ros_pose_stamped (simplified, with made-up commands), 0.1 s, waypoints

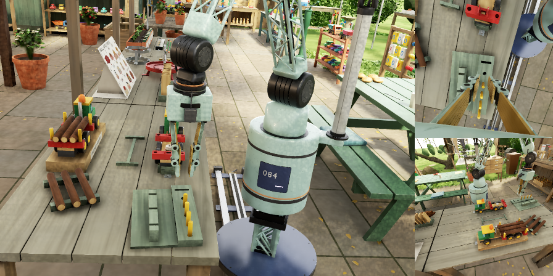R 568 -224 133, -2 -1 -100, -46 89 0, 27. Base. Camera 1509 122 667, -88 -26 -40, -32 95 7
pose: {position: {x: 0.5685, y: -0.2236, z: 0.1333}, orientation: {x: 0.235, y: -0.972, z: 0.004, w: 0.010}}
gripper: {position: 0.0265}
base: {forward: 0.0000, left: 0.0000, turn_left: 0.000}

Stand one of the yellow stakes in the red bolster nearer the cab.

pose: {position: {x: 0.6007, y: -0.2058, z: 0.1158}, orientation: {x: 0.235, y: -0.972, z: 0.001, w: -0.002}}
base: {forward: 0.0000, left: -0.0001, turn_left: 0.001}
